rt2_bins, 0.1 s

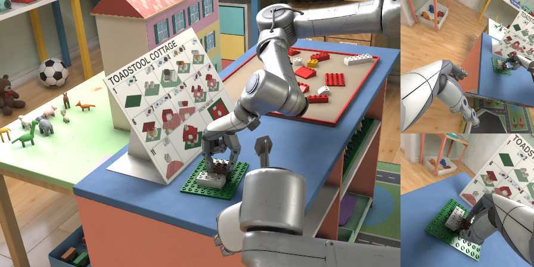R 639 -97 42, 0 0 -100, 91 -41 0, 13, tips 15 31 134, 16 72 135, 7 49 67, -11 47 60. L 603 299 176, -53 -63 -57, -83 25 50, 104, tips 9 10 133, 25 -112 135, 6 -113 135, -11 -113 131. Base. Camera 719 974 716, -3 -88 -48, -100 7 -7

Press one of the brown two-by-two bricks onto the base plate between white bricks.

0 128 128 128 128 128 128 254 128 128 128 128 128 128 128 128 128 128 128 128 128 128 128 128 128 128 0 128 128 128 128 128 128 128 128 128 128 128 128 128 128 128
